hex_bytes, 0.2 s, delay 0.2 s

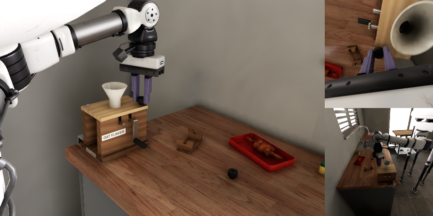R -44 303 803, 0 100 0, -92 0 40, 22. Base. Camera 1261, 2 38 92, 100 -5 0

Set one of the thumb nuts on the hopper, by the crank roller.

800800800800800800B11800800800
